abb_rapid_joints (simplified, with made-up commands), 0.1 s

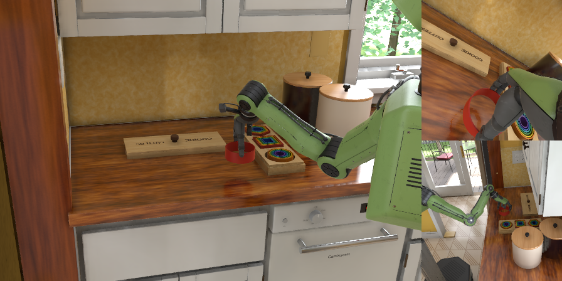R joints 29 34 96 -106 55, 538 -451 89, 0 0 -100, 40 -92 0, 87, tips 15 -5 125, 24 96 125, 6 97 125, -11 43 56. Torso joints 750. Base. Camera 109 905 710, 33 -86 -39, -93 -37 2
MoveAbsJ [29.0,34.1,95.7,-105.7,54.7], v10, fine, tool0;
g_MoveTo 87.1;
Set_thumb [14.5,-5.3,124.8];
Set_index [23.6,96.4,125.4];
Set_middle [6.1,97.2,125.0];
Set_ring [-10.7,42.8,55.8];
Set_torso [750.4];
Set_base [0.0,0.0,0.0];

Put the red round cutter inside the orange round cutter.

MoveAbsJ [28.8,34.4,95.9,-105.7,54.7], v50, fine, tool0;
g_MoveTo 72.3;
Set_thumb [14.8,6.3,126.8];
Set_index [22.9,89.8,126.4];
Set_middle [6.1,91.6,125.0];
Set_base [0.0,0.0,-1.8];
